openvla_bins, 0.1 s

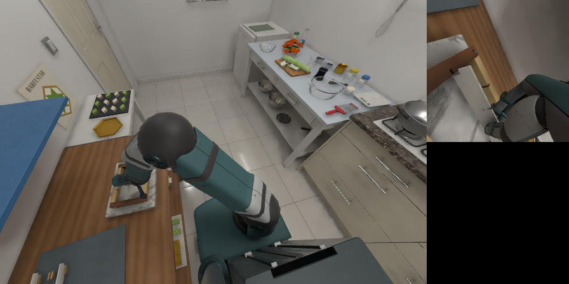R -416 188 703, -17 19 97, -98 9 -19, 0, tips 15 40 124, 24 52 125, 6 54 124. Base. Camera 753, 0 -58 -81

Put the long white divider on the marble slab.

128 128 128 128 128 128 0 128 128 128 128 128 128 128 128 128 128 128 128
